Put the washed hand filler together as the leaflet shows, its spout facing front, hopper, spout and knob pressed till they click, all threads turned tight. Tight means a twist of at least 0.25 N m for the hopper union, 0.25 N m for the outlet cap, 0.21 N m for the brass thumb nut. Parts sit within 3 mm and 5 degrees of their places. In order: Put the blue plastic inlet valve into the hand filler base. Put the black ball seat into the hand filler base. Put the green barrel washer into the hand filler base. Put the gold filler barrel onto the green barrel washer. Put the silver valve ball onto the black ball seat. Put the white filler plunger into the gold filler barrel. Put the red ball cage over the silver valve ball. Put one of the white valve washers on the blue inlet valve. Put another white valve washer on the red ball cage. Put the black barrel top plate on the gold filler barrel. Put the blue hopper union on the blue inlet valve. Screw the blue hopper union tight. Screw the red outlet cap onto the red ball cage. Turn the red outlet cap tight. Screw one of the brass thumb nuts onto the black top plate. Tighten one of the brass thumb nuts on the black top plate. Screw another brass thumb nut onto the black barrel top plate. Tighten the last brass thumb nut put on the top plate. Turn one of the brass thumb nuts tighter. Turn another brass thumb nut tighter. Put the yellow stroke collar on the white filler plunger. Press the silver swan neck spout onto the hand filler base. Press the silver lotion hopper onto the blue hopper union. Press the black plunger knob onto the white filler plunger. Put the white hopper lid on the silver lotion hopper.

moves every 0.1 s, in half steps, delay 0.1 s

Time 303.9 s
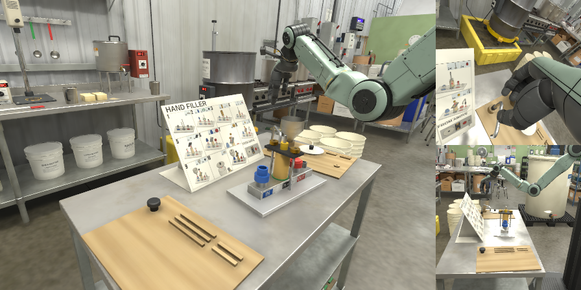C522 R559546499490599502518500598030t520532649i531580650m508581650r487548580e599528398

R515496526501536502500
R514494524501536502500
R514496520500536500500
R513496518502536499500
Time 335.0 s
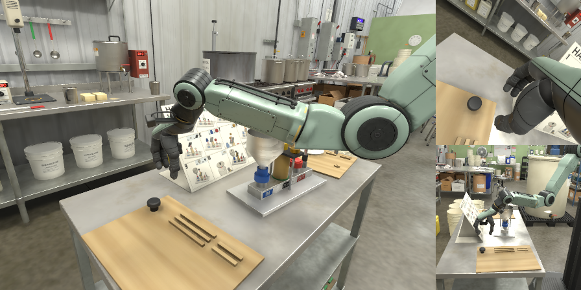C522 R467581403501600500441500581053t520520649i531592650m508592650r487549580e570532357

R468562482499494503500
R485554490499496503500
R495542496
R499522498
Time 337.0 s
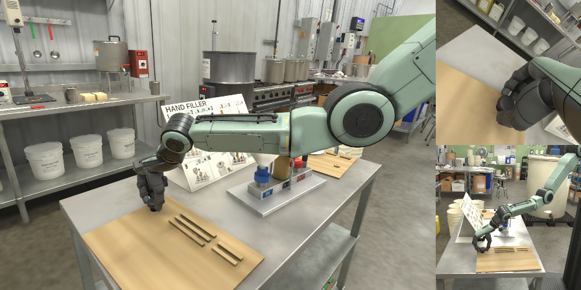C522 R459603398500600500436500577032t519529649i531580650m508580650r487549580e564527357

Rt502522494i499489497r500500496
Rt502522494i498488497m499488496r500500497
Rr500500497
R501496502r500501497
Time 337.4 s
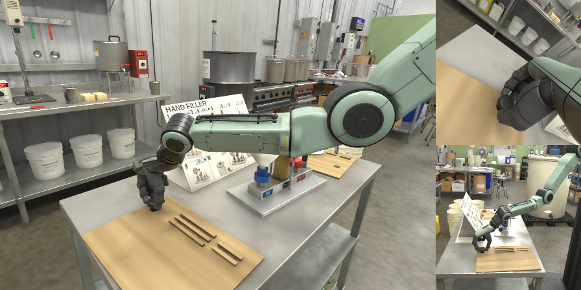C522 R459603398500600500436500577028t520532648i531579650m508579650r487549574e564527357

R501482502
R503464505r500501497
R512448516
R524438528500498500500r500501497
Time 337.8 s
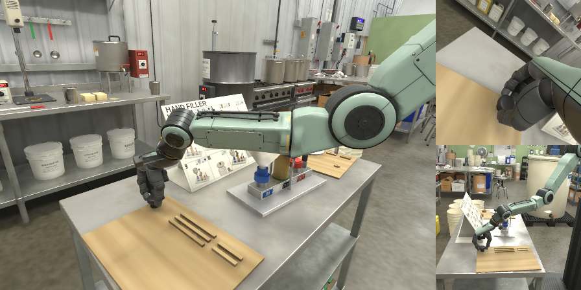C522 R460599399500600500436500577028t520532648i531579650m507579650r487550571e565529357

R538436540500496500500
R549438552500494500500
R557438557499492498500r500501499
R560440558499492498500
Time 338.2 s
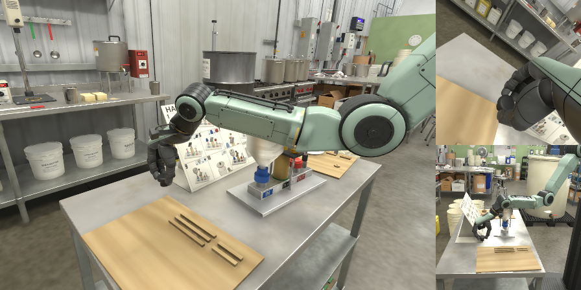C522 R467585407499600500434499575028t520532648i531579650m507579650r487551568e573533359

R562442554500494500500
R565442550499494498500
R566440549499494498500
R570440547501494497500
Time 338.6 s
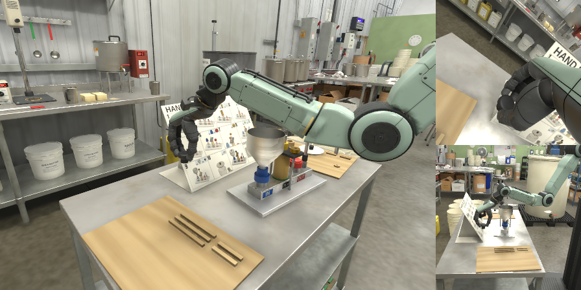C522 R481572419499600500430499571028t520532648i531579650m507579650r487552567e580537363

R572442543501492497500
R572442539499492498500
R573442536499494498500
R575440532499494498500
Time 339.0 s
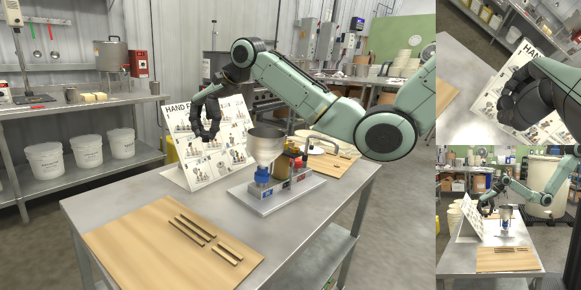C522 R496559428499600500426499567028t520532648i531579650m507579650r487552567e587539367

R577440529499492498500
R578442526499492498500
R580442522499492498500
R585446517499492498500
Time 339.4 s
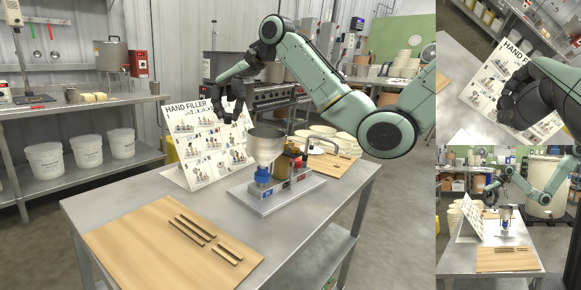C522 R513546434499600500422499563028t520532648i531579650m507579650r487552567e592539372

R589462512499492498500
R596480508499492498500
R599492502499490498500
R600502496499490498500
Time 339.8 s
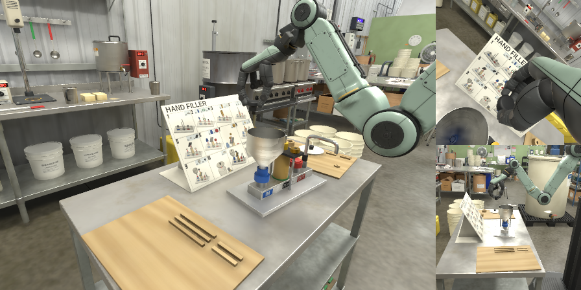C522 R533537437499600501419499558028t520532648i531579650m507579650r487552567e599541375

R594518491498492497500
R583536488496492498500
R559552490497494499500
R534562494499496498500
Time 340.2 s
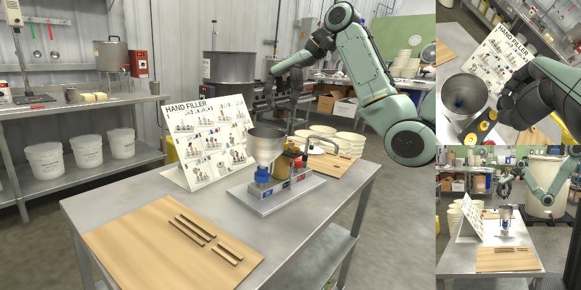C522 R553541435499600500415499552028t520532648i531579650m507579650r487552567e611545371

R512556497
R502542499
R500522500
hold
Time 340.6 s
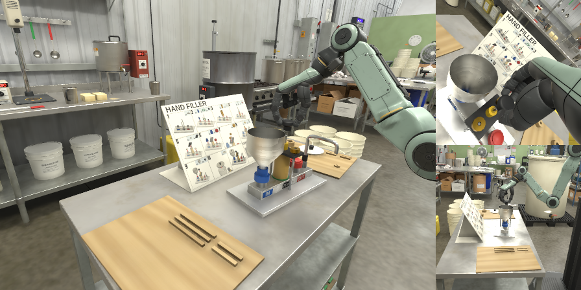C522 R558553435500600499414500551028t520532648i531579650m507579650r487552567e616548363

hold
hold
R500500500
R498504501
R499508503503500501500
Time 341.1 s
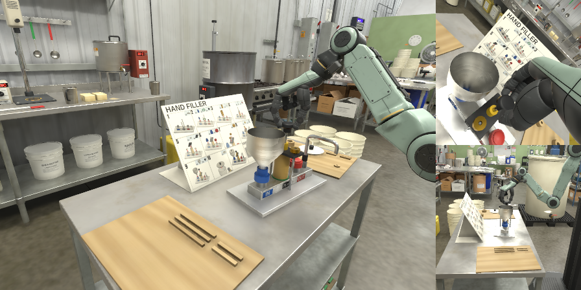C522 R558554435500600500414500551028t520532648i531579650m507579650r487552567e616548362

R500508500
R500508500
R500508500
R500510500
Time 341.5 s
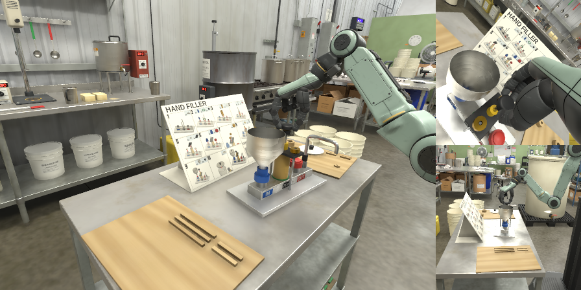C522 R558555435500600501414499551028t520532648i531579650m507579650r487552567e617548361

R500510500
R500510500
R500500500
hold
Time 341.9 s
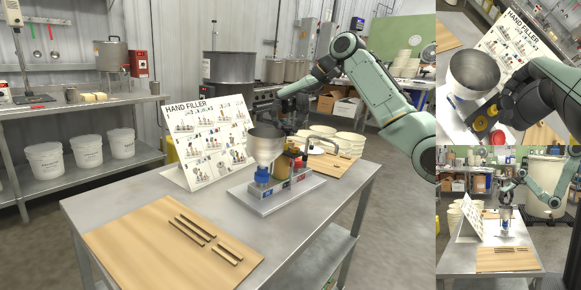C522 R558556435499600501414499551028t520532648i531579650m507579650r487552567e617549360

hold
hold
hold
hold
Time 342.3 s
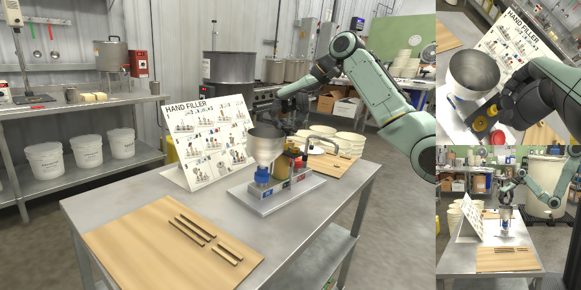C522 R558556435500600501414499551028t520532648i531579650m507579650r487552567e617549360

R500494500
R500490500
R500492500
hold
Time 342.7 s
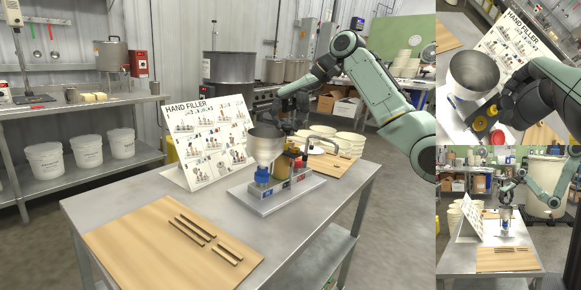C522 R558555435500600501414499551028t520532648i531579650m507579650r487552567e617548361

hold
hold
R500502500497500502500
R503506501494500506500
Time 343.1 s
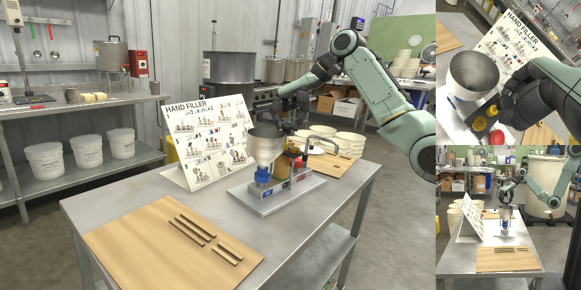C522 R558555435500600501414499551028t520532648i531579650m507579650r487552567e617548361

R503508501494500506500
R502510499
R500512500
R500514500
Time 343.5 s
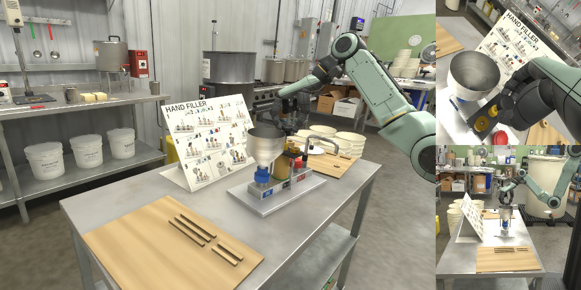C522 R558556435496600497414498551028t520532648i531579650m507579650r487552567e618549361

R500500500
hold
hold
hold
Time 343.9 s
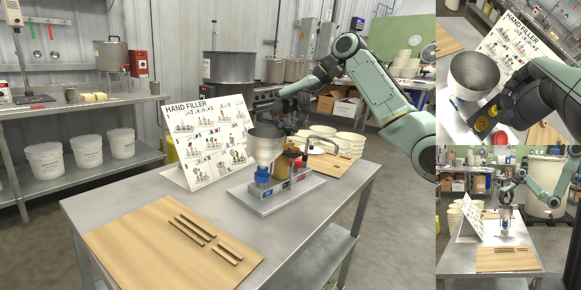C522 R558556435496600497414498551028t520532648i531579650m507579650r487552567e618549361

hold
hold
R500494500
R500490500
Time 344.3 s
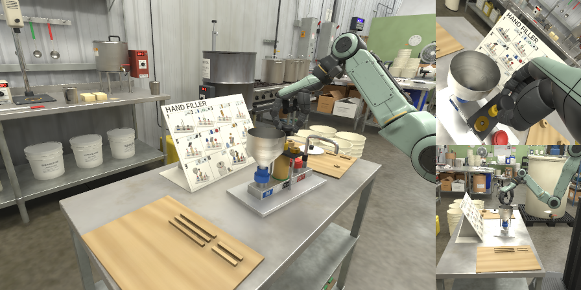C522 R558556435496600497414498551028t520532648i531579650m507579650r487552567e618549361

R500492500
R500496500
hold
hold
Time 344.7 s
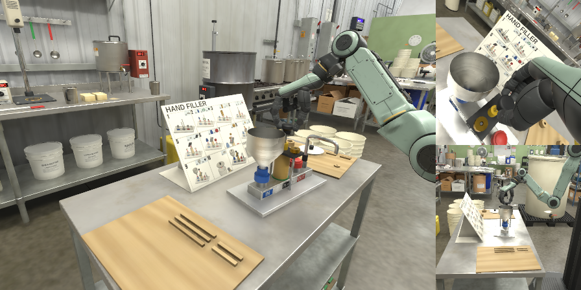C522 R558555435497600497414498551028t520532648i531579650m507579650r487552567e617548362

hold
R498500501500498500500
R497500502
R497502502
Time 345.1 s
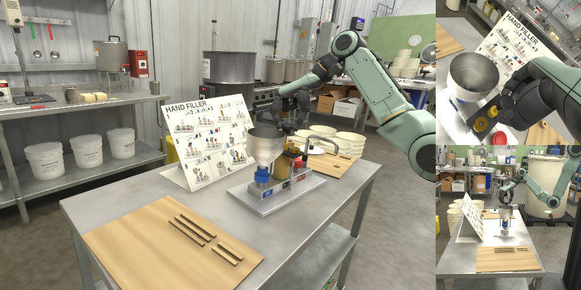C522 R558555435497600497413498550028t520532648i531579650m507579650r487552567e617548362

R498506501
R500510500
R502510499
R502508499501500502500
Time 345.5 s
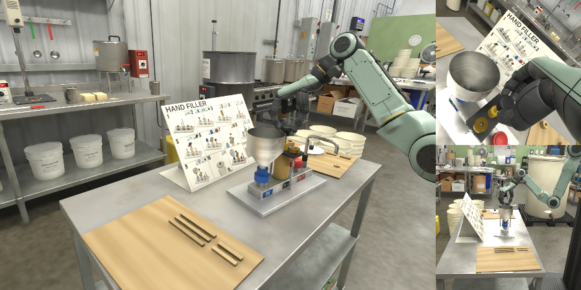C522 R557556435497600497413499550028t520532648i531579650m507579650r487552567e617548362

R500506500
R500508500
R500508500
R500506500
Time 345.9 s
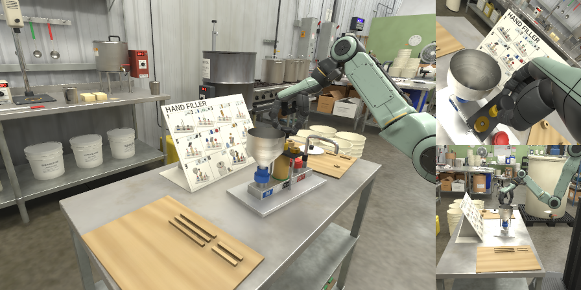C522 R557558435496600497413498550028t520532648i531579650m507579650r487552567e618549360

hold
hold
hold
R500502500
R500506500
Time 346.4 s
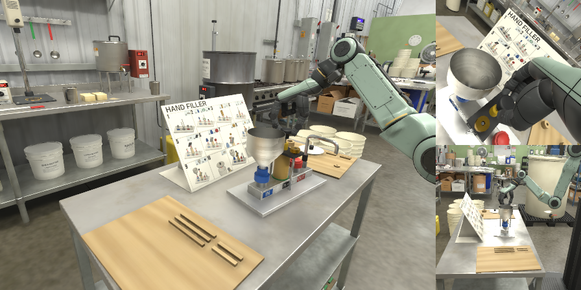C522 R557559435496600497413498550028t520532648i531579650m507579650r487552567e618549360

R500508500
R500512500
R500514500
R500516500
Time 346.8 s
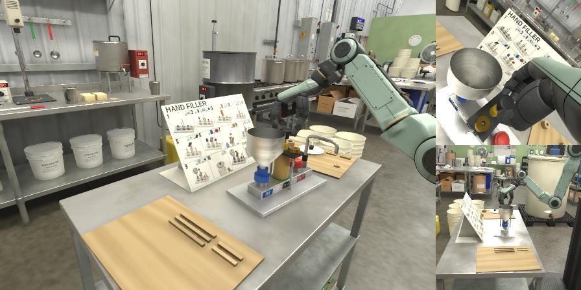C522 R557559435496600498413497550028t520532648i531579650m507579650r487552567e618549360

R500520500
R501522502
hold
hold
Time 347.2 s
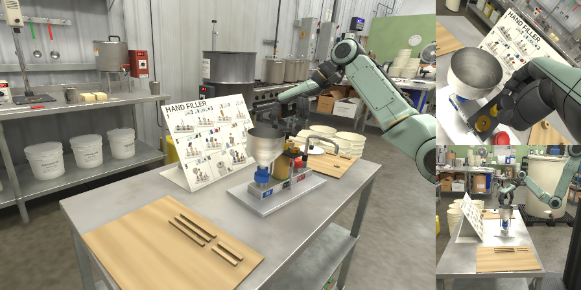C522 R557559435495600498413497550028t520532648i531579650m507579650r487552567e618549359

R500510500t501517496i499491498m500492497
R500502500500500500500t500506499i500497499m500497499
R500500500t500499500i500501500m500501500
hold
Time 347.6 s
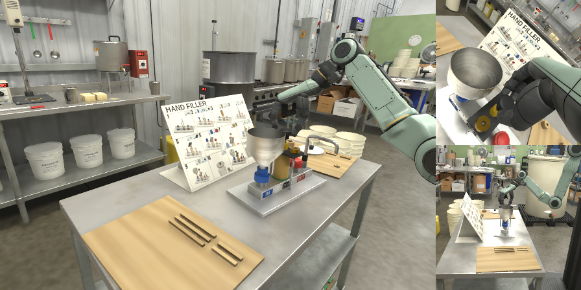C522 R557559435496600498413497550030t520531649i531579650m507579650r487552567e618549359

hold
Rt500499500i500501500m500501500
Rt500497500i500503500m500503500
Rt500494500i500508500m500507500r500499503
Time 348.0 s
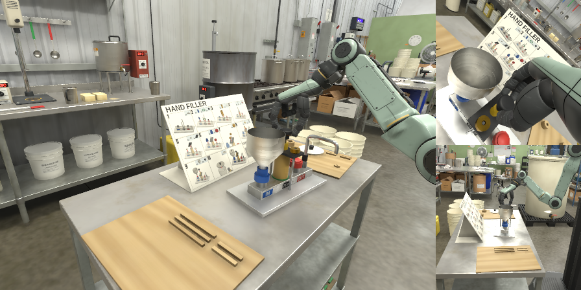C522 R558559435495600498413497550033t520529648i531581650m507581650r487552567e618549359

R500496500i500506500r500499506
R500488500t500498500r500499506
R500476500m501501500r500499507
R498468501i500499500r500499506
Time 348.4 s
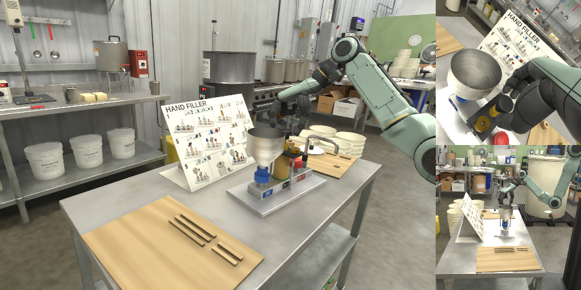C522 R558558435495600498413497550044t520524648i531588650m508587650r487550573e618549360

R498478501r500499505
hold
Rr500499501
hold
R500498500t500501500i500497500m500498500
R501482502i500499500m500499500
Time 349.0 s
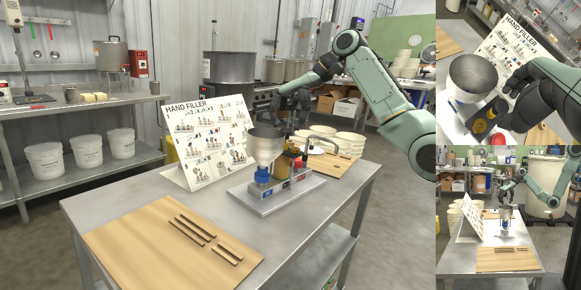C522 R557554435495600498413497550044t520525648i531587650m508587650r487548580e617548362

R502466508500502500500t500506499i499496499m500497499r500500499
R509462527500506500500t500501500i500498500m500499500r500500501
R515472549499508498500i500499500r500500501
R523498570499510498500t500507499i500496499m500496499r500500499
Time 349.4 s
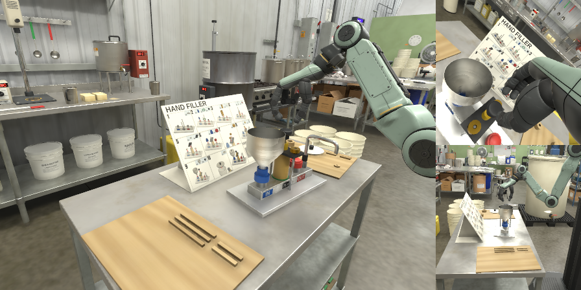C522 R558548438495600499414497552037t520528648i530583650m508585649r487548579e615547367

R529522585501514497500t500500501i500501500m500499500r500500499
R532536586502516499500t500501500i500499500m500499500
R537540583502514499500t500498501i500502501m500501501r500500501
R541542580502514499500i500501500
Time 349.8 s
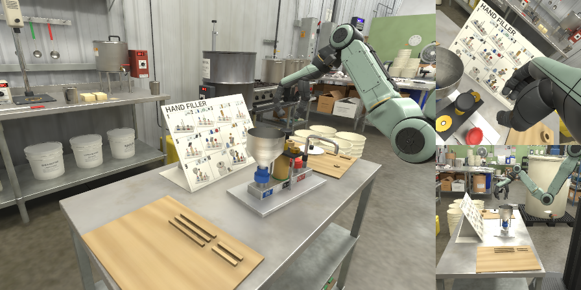C522 R564551455496600498420498560035t520529649i531583650m508583649r487548579e615544375

R542542579503514498500
R547542579503516498500
R549542578503516498500
R549542575503514498500
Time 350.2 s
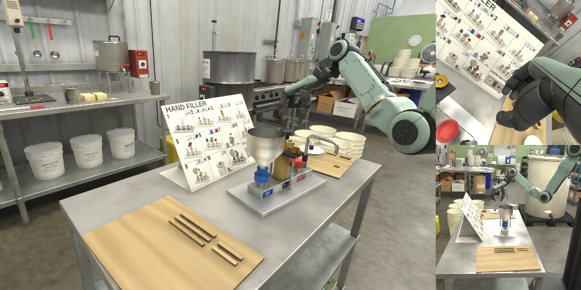C522 R573560473497600498427499568036t520529649i531583650m508584650r487548580e618542382

R553542573502514499500
R556542571502514499500
R558542570503514498500
R561542568503514498500
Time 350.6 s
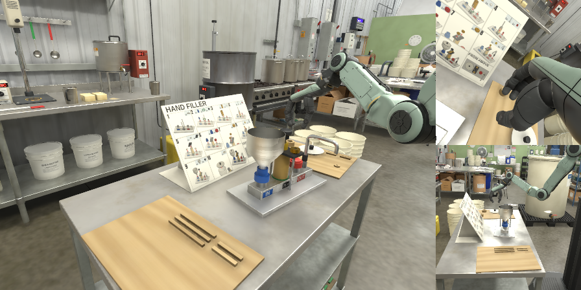C522 R585569489498600498434500575036t520529649i531583650m508584650r487548580e621538390

R562540566503514498500
R566542563503512498500
R567542562502512496500
R568544560501514497500
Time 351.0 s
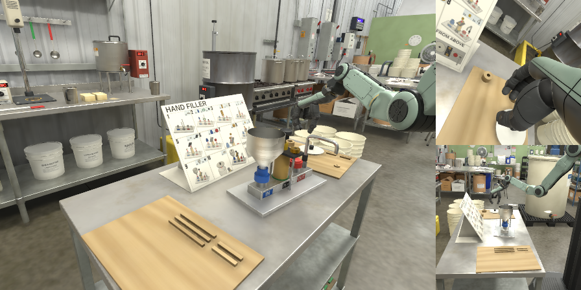C522 R599578504499600499442500581036t520529649i531583650m508584650r487548580e625533398

R565546555502512499500
R552552541503510498500
R534556526503508498500
R517552513
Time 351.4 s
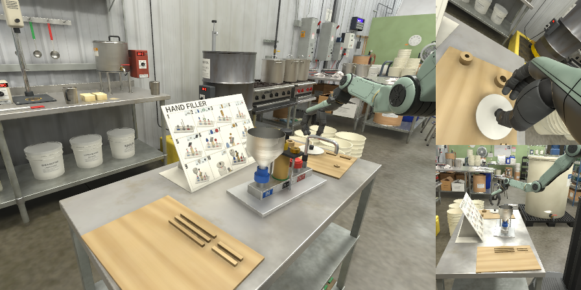C522 R612589516499600499449501586036t520529649i531584650m508584650r487548580e629526407

R508540505
R503522501
hold
hold
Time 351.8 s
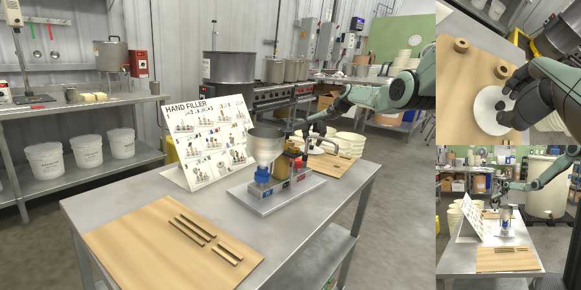C522 R615597518500600499450500587036t520529649i531584650m508584650r487548580e630523410

hold
R497514499t500505500i500497500m500496500
R496528500t500506500i500496500m500495500
R498528501t500506500i500496500m500495500
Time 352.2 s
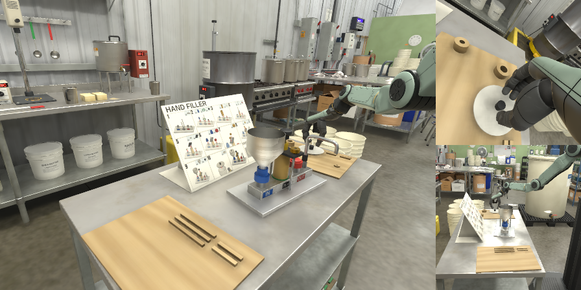C522 R615598518500600500451500587034t520530649i531583650m508583650r487548580e630523410

R501518502502500499500t500505500i500496500m500495500
R500508500t500505500i500496500m500495500
Rt499505500i500496500m500494500
Rt499505500i500495500m500494500
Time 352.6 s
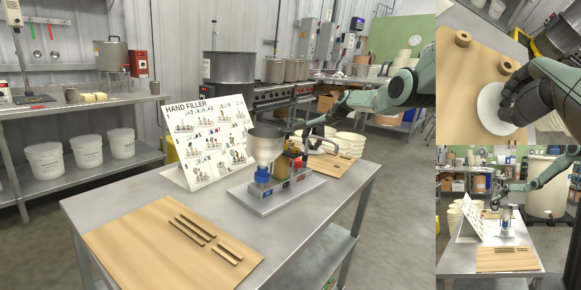C522 R614603518500600500451500587020t520537649i531577650m508576650r487548580e630522411

Rt500505500i500495500m500494500
Rt500500499i500495500m500500499
Rt500503499i500499500m500497499
Rt501510497i499498499m499495498r500500499
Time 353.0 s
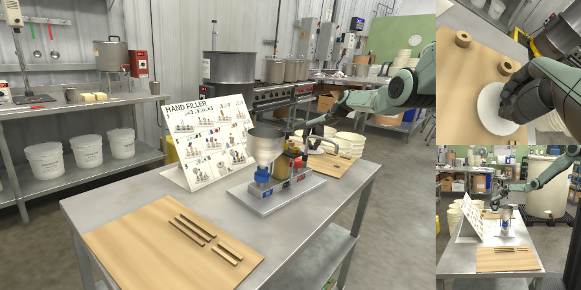C522 R614603518500600500451500587014t519539650i531572650m509572651r487548580e630522411

Rt501515496i499497498m499493497r500500496
Ri499496498
Rr500500496
Rt500512497i499495499m500493498r500500497
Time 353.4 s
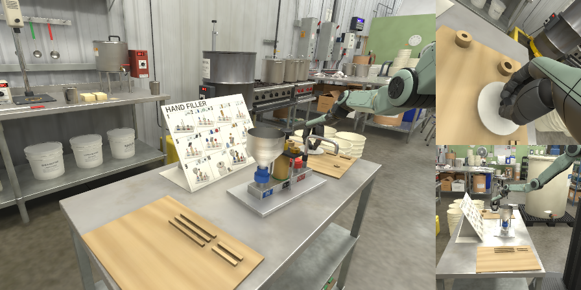C522 R614603518500600500451500587012t520541649i531573650m508572650r487548577e630522411

Rr500500497
Rr500500497
Rm500493497r500501497
R500490500
